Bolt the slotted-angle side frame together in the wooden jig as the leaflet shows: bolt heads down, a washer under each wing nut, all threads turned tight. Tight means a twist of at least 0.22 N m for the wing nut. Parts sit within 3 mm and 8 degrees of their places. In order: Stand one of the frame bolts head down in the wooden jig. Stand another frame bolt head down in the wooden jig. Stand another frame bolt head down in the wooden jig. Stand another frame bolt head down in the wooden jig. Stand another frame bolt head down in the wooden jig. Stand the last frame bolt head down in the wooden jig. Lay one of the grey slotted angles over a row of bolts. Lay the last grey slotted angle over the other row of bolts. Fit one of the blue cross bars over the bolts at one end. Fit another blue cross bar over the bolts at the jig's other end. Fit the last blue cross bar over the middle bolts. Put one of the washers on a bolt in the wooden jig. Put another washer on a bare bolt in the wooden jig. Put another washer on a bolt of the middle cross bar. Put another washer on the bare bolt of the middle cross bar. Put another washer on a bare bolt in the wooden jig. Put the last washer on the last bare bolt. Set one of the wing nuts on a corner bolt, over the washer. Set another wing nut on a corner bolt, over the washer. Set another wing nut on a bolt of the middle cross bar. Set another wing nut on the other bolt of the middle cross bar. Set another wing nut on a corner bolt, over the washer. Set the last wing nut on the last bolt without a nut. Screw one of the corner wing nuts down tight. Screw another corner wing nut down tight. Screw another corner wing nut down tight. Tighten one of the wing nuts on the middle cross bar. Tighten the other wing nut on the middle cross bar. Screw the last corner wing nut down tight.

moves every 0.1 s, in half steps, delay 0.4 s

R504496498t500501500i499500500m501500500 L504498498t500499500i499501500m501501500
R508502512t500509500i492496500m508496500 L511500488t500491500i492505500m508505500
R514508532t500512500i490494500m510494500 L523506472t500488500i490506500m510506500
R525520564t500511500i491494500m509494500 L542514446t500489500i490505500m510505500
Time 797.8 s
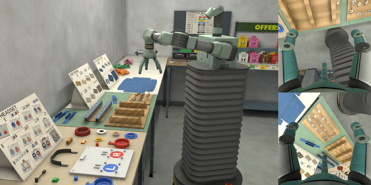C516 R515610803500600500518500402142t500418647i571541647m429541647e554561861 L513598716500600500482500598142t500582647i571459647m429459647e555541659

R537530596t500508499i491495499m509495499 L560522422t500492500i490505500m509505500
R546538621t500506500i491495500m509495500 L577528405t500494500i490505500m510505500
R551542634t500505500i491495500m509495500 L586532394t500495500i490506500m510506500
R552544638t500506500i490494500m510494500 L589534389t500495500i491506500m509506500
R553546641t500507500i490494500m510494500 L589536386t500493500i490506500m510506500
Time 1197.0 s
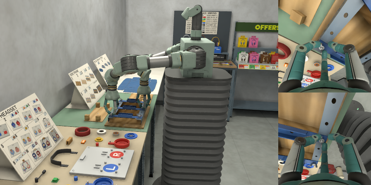C516 R505657700500600500588500452023t500481647i516509647m482510647e504594770 L454657670500600500563500577023t500519647i517490647m483489646e484568614

R497498492500638500500e514532485 L502496491500614500500i498503499
R494498492500636500500e505514488 L502498491500614500500
R496498496501604501500m500497500e498500493 L501498493500588500500m502499500
R497498497500558500500 Li498504499
R500498500t500500501m499496500 Lm502498499
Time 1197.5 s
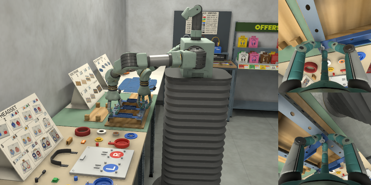C516 R505657698501600500500500400022t500482646i516509647m484511646e509607767 L455657669500600500600500500023t500519647i516490646m482490647e484564613

L503498500500504500500m502498499
Li498505499
Rm498497500
Rt500499500 Lm502497500
R504496501501492501500 L504494501500492500500
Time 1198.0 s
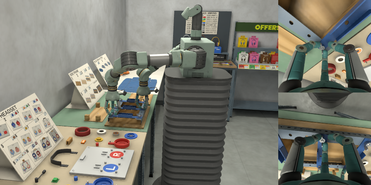C516 R504657697501600500446500416021t500482646i516509647m485510646e510609766 L455657668500600500589500454023t500519647i516489647m483491647e484563613

R507486504501452501500 L504484504500460500500i499505499
R509476505500406500500m498497501 L505474507499422501500
R509470508500374500500 L503470508499396501500
R507474510500364500500m499498500 L503474508500386500500
R506484511500362500500m501501500e483456506 L500484508500384500500i500497501m500501500e500516500
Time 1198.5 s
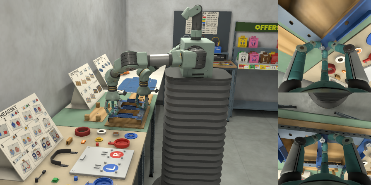C516 R504657697500600500449500414022t500481647i516509647m484510646e509609766 L455657668500600501590500457022t500519647i516490647m483491647e484563613

R503492511500362500500m501502500e479438514 L499492507500382500500i501496501m499502500
R502496510499360499500 L499496504500382500500
R498496511500360500500 L497496503500382500500
R496496510501362499500 L497498500500384500500
R495496509500362500500 L497498500500384500500
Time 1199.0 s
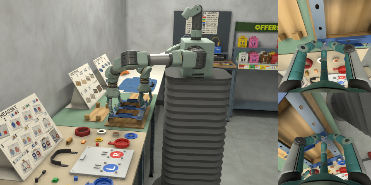C516 R505652699500600500542500409022t500481647i516509647m483508647e504597768 L455652670500600500594500535021t500519647i515493646m484489647e484562613

R492496506500362500500 L499498499500384500500
R492498503500360500500 L497496500500382500500
R492498500500360500500 L500498500500382500500
R493498499500360500500 L500498500499384501500
R491498498500362500500 L501498499499384501500
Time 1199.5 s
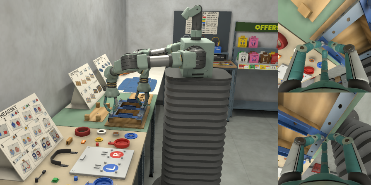C516 R504652701500600500600500494022t500481647i516509647m483509647e499582769 L454652670500600500530500595022t500519647i516491647m484490647e484566612

R493496496500362500500 L501496499499384501500
R493496493500362500500 L501498499500382500500
R495496490500360500500 L501496501501382501500
R498498490500360500500 L501498501500382500500
R500498489500360500500 L501498501500384500500
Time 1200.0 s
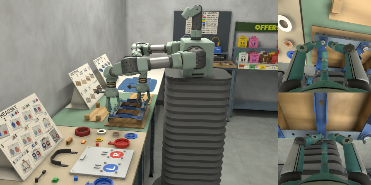C516 R502652701500600500552500585022t500481647i516509647m483509647e496569766 L453652670500600500443500582022t500519647i516491647m484490647e485569611

R501498490500360500500 L500498500500384500500
R504498490500362500500e494452456 L500498500500384500500
R507498490500362500500e495452455 L499496501500384500500
R508498491500362500500 L499496501500382500500
R511496494500360500500 L497496503499382501500
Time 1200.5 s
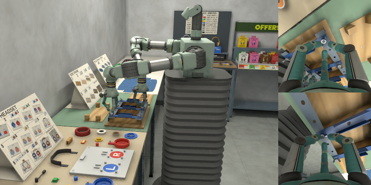C516 R501652699500600500449500586022t500481647i516509647m483509647e494558759 L453652670500600500400500506022t500519647i516491647m484490647e485574610

R513496495500360500500 L497498500499384501500
R514496497500360500500 L497498500500384500500
R514498499501360499500 L496498499500384500500
R514498502501360499500 L496498496500382500500
R512502505500370500500 L497500494500392500500e509534505
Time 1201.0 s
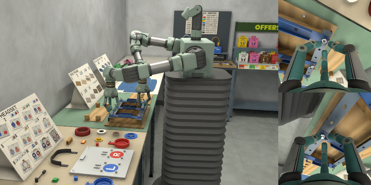C516 R502652697500600500400500495022t500481647i516509647m483509647e493547749 L452652670500600500434500425022t500519647i517491647m484490647e486579610

R507516504e498502482 L501516496
R504530501500478500500e491546510 L501530499500480500500
R501530499500546500500e487590561 L503528503500518500500
R496516499500592500500e492596580 L502514504500534500500
R493502502500618500500e499580572 L504502504500538500500
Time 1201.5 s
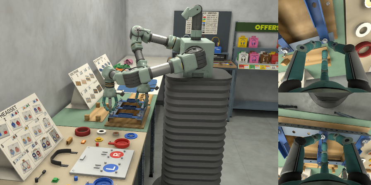C516 R504652697500600500454500411022t500481647i516509647m483509647e494538739 L450652669500600500515500401022t500519647i517491647m484490647e488585610

R492498503500626500500t500501500m499499500 L504498504499540501500
R493498505500626500500m498499500 L506498503499540501500
R493498505501626501500 L506496503500540500500t500498499
R495498506501626501500m496498500 L504496504500540500500i502502500
R495498509500626500500 L504498504500540500500t500497499i503503500
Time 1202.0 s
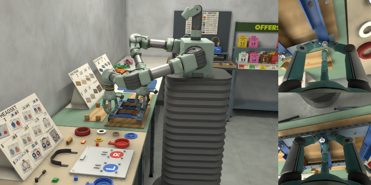C516 R503657696501600500418500442022t500480647i516509647m485511647e492553749 L451657670501600500501500400023t500521647i516490647m484490647e488588611

R496498510499626501500m495498500 L504498504501540501500
R498498511500626500500 L506496503501540501500t500496499i503504500
R500498511500626500500m495498501 L506496503500540500500i503504500
R502498510500626500500t500501499 L504498501500540500500i504504500
R503498511501626501500e512538525 L504498504500540500500t500495498
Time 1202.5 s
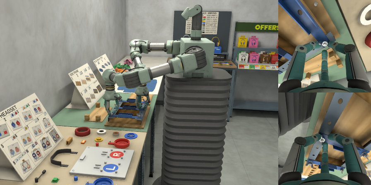C516 R501657697500600500407500536022t500481647i516509647m486510646e493563757 L451657670500600500471500404023t500521647i515489647m484490647e488586611

R505500510501624501500 L506498503500542500500i504505500
R506500508501616501500t500503499 L506498503500558500500i504505500
R507500507500606500500t500504498 L509498502500576500500
R506498505500594500500t500505498 L509498502500586500500t500494498
R506500505500584500500t500506498m495497501 L509496502500584500500i505506501
